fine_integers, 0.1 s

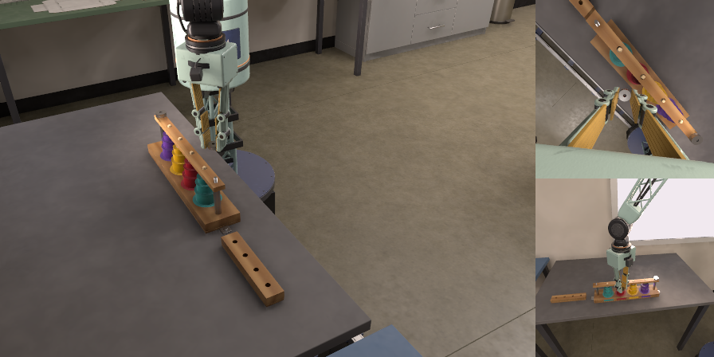R 798 -325 937, -1 0 -100, -76 -66 0, 29. Base. Camera 1868 -725 1574, -74 38 -56, 47 89 -1
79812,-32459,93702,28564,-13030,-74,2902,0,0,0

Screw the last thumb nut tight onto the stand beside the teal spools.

82823,-33700,95371,30163,-8670,53,15,0,0,1
